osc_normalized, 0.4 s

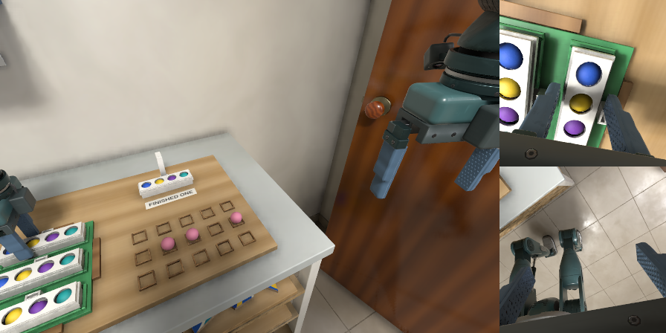R 323 -258 256, 0 0 -100, 0 -100 0, 110. L 461 387 57, 0 1 -100, 94 34 0, 49. Base. Camera 116 -10 450, 81 -10 -58, -12 -99 0

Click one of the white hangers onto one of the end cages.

[0.000, 0.000, 0.000, 0.000, 0.000, 0.000, -1.00, 0.002, 0.006, 0.101, 0.001, 0.001, -0.042, 0.32, 0.000, 0.000, 0.000]
